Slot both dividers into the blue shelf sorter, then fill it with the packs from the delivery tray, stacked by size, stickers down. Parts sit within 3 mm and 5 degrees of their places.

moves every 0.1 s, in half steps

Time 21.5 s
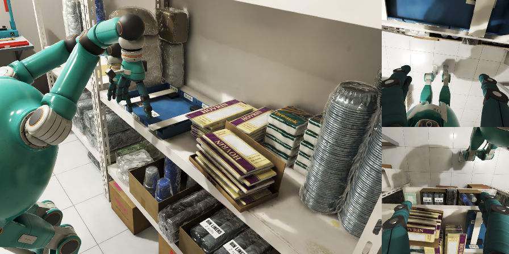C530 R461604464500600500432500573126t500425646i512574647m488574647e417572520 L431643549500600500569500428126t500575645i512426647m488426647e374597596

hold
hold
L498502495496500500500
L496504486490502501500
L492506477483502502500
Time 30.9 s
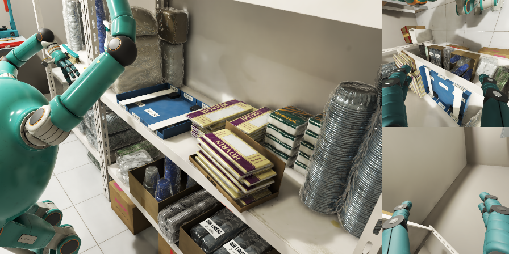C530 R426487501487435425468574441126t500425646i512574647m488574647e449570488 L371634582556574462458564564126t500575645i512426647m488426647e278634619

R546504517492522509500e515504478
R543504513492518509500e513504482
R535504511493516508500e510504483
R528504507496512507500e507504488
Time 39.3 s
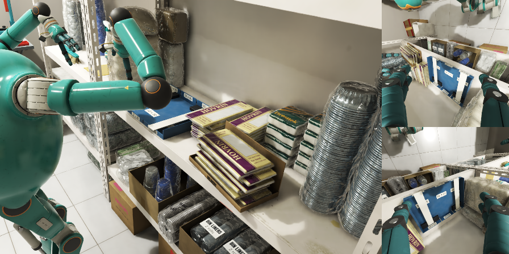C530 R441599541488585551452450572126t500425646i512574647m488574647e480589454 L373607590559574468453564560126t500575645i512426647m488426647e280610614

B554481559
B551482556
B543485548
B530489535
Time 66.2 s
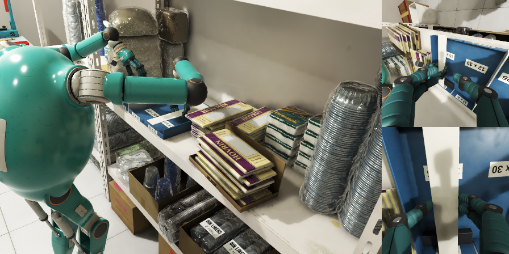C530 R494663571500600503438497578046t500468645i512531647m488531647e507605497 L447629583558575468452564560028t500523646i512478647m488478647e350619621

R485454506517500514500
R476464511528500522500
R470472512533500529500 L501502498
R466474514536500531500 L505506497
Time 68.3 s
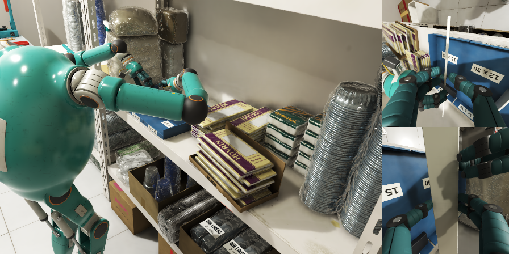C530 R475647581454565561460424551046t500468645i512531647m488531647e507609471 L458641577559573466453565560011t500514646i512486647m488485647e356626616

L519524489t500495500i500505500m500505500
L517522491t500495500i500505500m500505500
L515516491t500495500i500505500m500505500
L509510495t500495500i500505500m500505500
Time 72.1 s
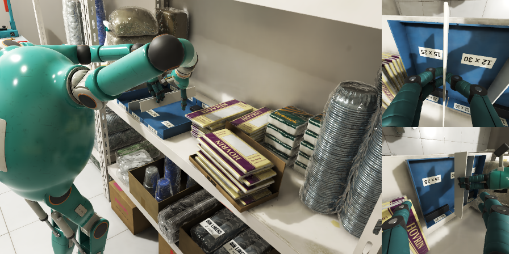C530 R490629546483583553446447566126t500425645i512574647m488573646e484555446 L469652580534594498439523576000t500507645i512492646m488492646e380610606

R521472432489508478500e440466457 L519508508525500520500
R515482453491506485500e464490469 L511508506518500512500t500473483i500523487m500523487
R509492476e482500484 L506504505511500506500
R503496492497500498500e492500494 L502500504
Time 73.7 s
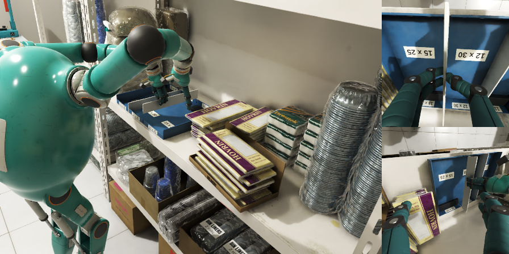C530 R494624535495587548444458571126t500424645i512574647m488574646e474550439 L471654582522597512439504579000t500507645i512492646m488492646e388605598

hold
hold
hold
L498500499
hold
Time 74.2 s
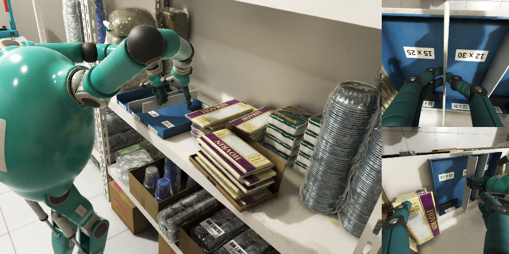C530 R494624535495587548444458571126t500424645i512574647m488574646e474550439 L471654582521597511439504579000t500507645i512492646m488492646e388605598

L497502500
L498506499
L500510500
L500512500
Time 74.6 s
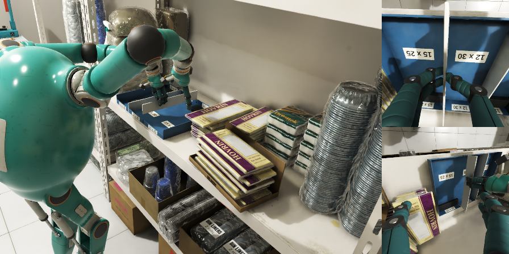C530 R494624535495587548444458571126t500424645i512574647m488574646e474550439 L471656582521597511439504579000t500507645i512492646m488492646e388606599

L500512500
L500512500
L500512500
L500510500
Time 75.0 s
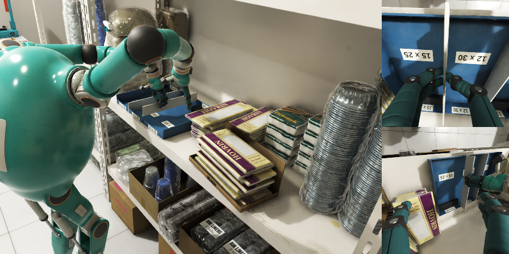C530 R494624535495587548444458571126t500424645i512574647m488574646e474550439 L471658582521597511439504579000t500507645i512492646m488492646e388608598

L500510500
L500512500
L500512500
L500510500
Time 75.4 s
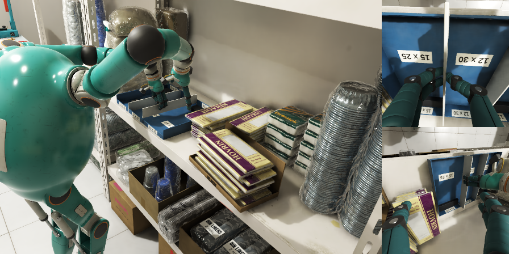C530 R494624535495587548444458571126t500424645i512574647m488574646e474550439 L471661582521597511439504579000t500507645i512492646m488492646e388609598

L500510500
L500512500
L500512500
L500510500
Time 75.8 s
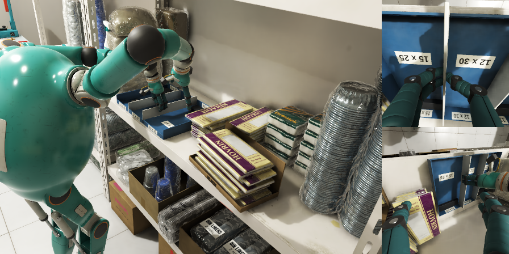C530 R494624535495587548444458571126t500424645i512574647m488574646e474550439 L471663582521597511439504579000t500507645i512492646m488492646e387611598

L500510500
L500512500
L498512499
L501512498
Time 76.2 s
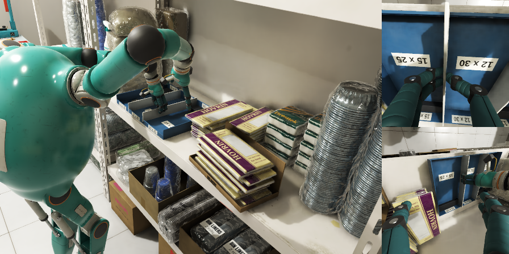C530 R494624535495587548444458571126t500424645i512574647m488574646e474550439 L471666582521597511439504579000t500507645i512492646m488492646e387612598

L501510498
L500510500
hold
L500504500
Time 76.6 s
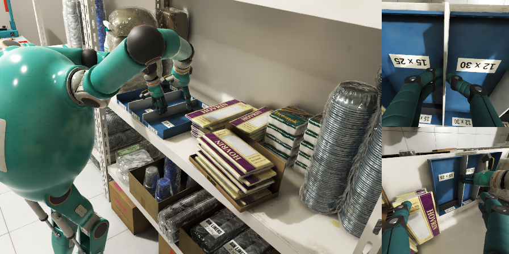C530 R493624535495587548444458571126t500424645i512574647m488574646e474550439 L471667582521597511439504579000t500507645i512492646m488492646e387613598

R500500500
hold
L500500500
hold
Lt500474484m500524486
hold
Lt500476486i500521489m500522488
Lt500489495i500510496m500510496
Lt500501500i500499500m500499500
Lt500502500i500498500m500498500
Lt500502500i500497500m500497500
Lt500503500i500497500m500497500
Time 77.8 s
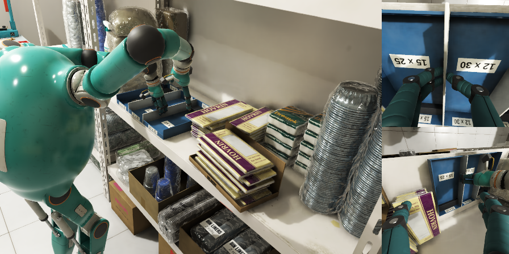C530 R493624535495587548444458571126t500424645i512574647m488574646e474550439 L471667582521597511439504579003t500510645i512490646m488490647e387613598

Lt500510500i500491500m500491500
Lt500513500i500489500m500489500
hold
hold
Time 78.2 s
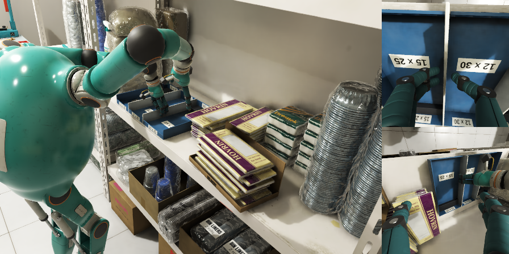C530 R493624535495587548444458571126t500424645i512574647m488574646e474550439 L471667582521597511439504579024t500521645i512480646m488480647e387613598

hold
hold
hold
L496490499
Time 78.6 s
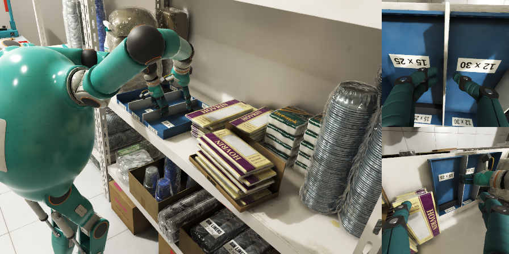C530 R493624535495587548444458571126t500424645i512574647m488574646e474550439 L471667582521597511439504579028t500523645i512478646m488478647e387613598

L492474497t500502500i500498500m500498500
L488450493t500506500i500494500m500494500
L482428488
L473408479
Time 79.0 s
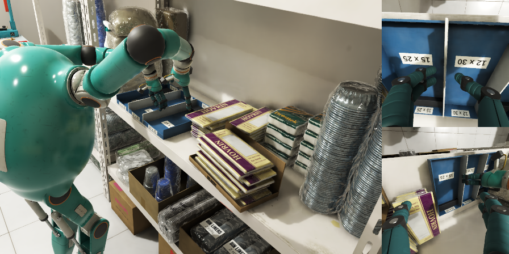C530 R494624535495587548444458571126t500424645i512574647m488574646e474550439 L468657580522597511439504579037t500528645i512474647m488474647e386608600

L467398471500502500500
L465396467
L465402467
L473420473
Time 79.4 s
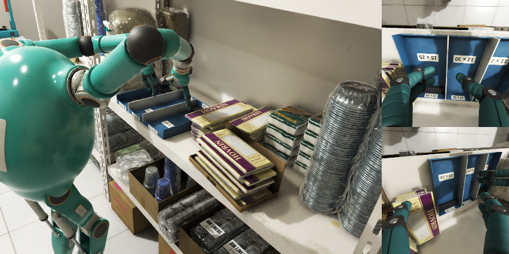C530 R493624535495587548444458571126t500424645i512574647m488574646e474550439 L461636574522597511440505580040t500529645i512472647m488472647e385598602

L481446482
L491472493
L497490498
hold
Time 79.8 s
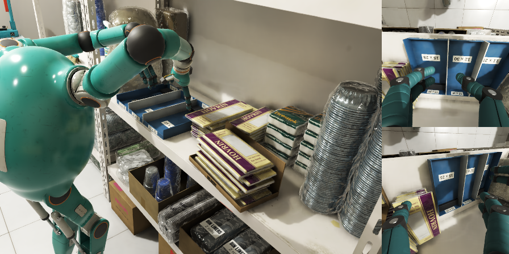C530 R493624535495587548444458571126t500424645i512574647m488574646e474550439 L458628571522597511440504580040t500529645i512472647m488472647e385594602

hold
hold
B499498499
B496495495
B492490490
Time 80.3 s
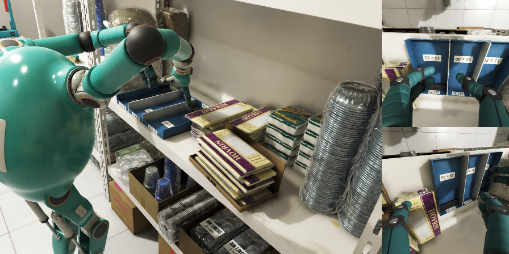C530 R494624533495588548444458571126t500424645i512574647m488574646e474550438 L460628569522597511440505580040t500529645i512472647m488472647e386594601

B488484486
B484479482
B481475479
B478472475
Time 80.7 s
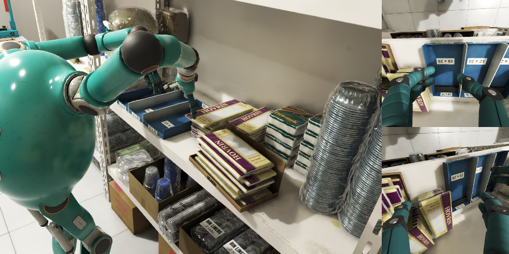C530 R500624514498587548448458574126t500424645i512574647m488574646e474550423 L467628553522597509445505583040t500529645i512472647m488472647e395594590

B475469472
B473467470
B472465468
B472464468
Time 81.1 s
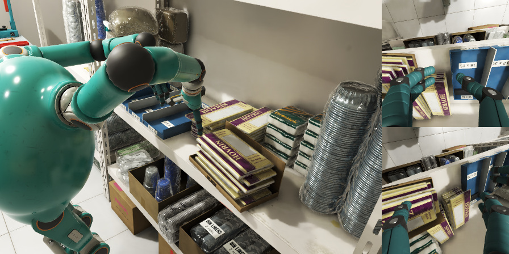C530 R506624485503587549455458579126t500424645i512574647m488574646e473550397 L477628526523597508453504588040t500529645i512472647m488472647e408594571

B471464468
B471464468
B472465468
B474467470
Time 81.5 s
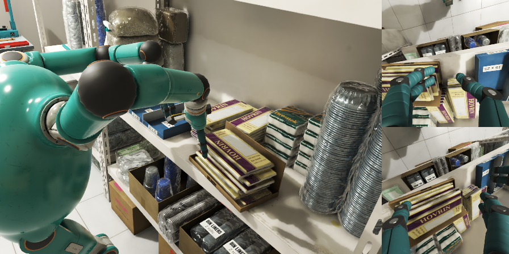C530 R510624453507587548463457583126t500424645i512574647m488574646e468550369 L485628497524597505461504592040t500529645i512472647m488472647e421594548

B476469472
B478472475
B481476478
B484480482
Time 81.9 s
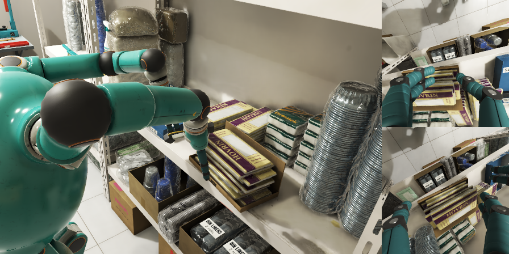C530 R511624429511587548469457585126t500424645i512574647m488574646e462550347 L489628475524597504468504595040t500529645i512472647m488472647e429594530

B488484486
B492489490
B496494495
hold
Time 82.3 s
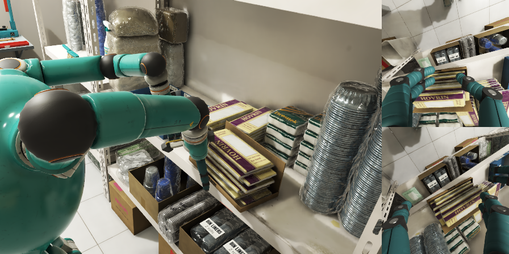C530 R511624421512587547471457586126t500424645i512574647m488574646e460550338 L490628467524597503471504595040t500529645i512472647m488472647e432594522

hold
hold
hold
hold
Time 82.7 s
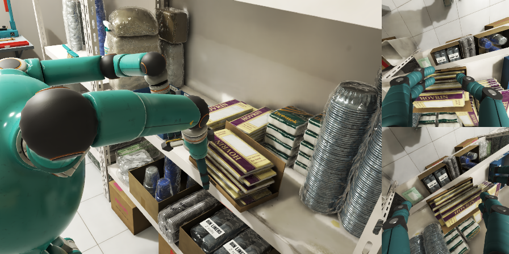C530 R511624422512587547471458586126t500424645i512574647m488574646e460550338 L490628468524597503471504595040t500529645i512472647m488472647e432594522

R506502502498494499500 L503500509494498498500
R511502504497488497500 L509502524487494496500
R521504507493478496500 L516504541478492491500
R530504510489468494500 L522506554468488487500
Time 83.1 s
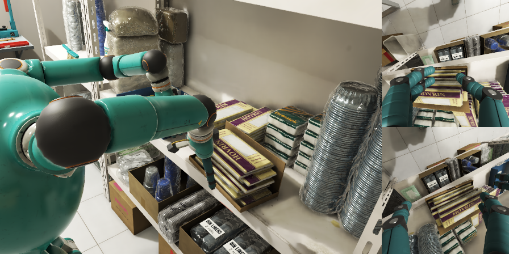C530 R514625422508589545460462583126t500424645i512574647m488574646e464553338 L493628474529595492467517593040t500529645i512472647m488472647e429598528

R540508513486456491500 L529508571457484484500
R546510515484448491500 L535510583449482481500
R551510517480442489500 L537514590448484479500
R555510518481440487500 L539518587450484479500
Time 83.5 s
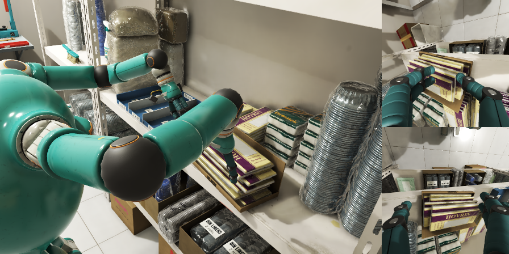C530 R524627426498594534427475564126t500424645i512574647m488574646e482569341 L500631491544582464461554575040t500529645i512472647m488472647e417613543

R555512518481440487500 L541524579456488481500
R555512518479440487500 L542528571464492482500
R555512518479438487500 L541534566470494484500
R555512518479438487500 L541538560473498485500
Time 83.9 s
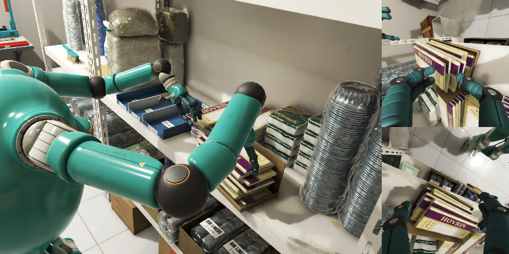C530 R536629429494598519405489528126t500424645i512574647m488574646e500591354 L509637505556564447466576556040t500529645i512472647m488472647e408626546

R551512517479440487500 L539536553478500484500
R549514518481442487500 L537536548479498487500
R541518516485450489500 L530530542483498488500
R534522511487460489500 L525524534486500491500
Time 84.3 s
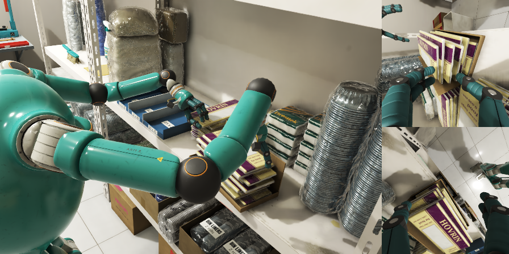C530 R546633432497600504401497489126t500424645i512574647m488574646e508596369 L517643515561550439473586544040t500529645i512472647m488472647e409632542

R525520506490472492500 L518516523490500492500
R517518506493480496500 L512512515493500496500
R508516503497490497500 L506506506
R504512501
